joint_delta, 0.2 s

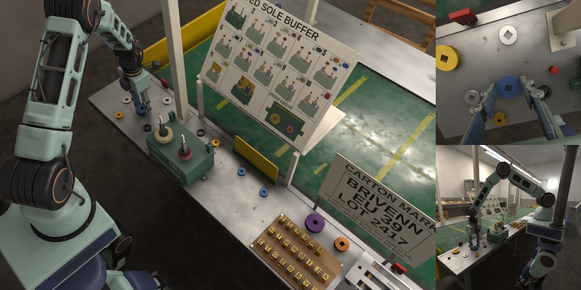R joints -34 55 3 94 -5 31 39, 453 315 31, 0 1 -100, 2 -100 -1, 48. Torso joints 398. Base. Camera 36 -508 1060, 40 41 -82, 72 -70 0

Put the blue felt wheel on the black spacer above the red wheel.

R516451508533495517475490 B500500500
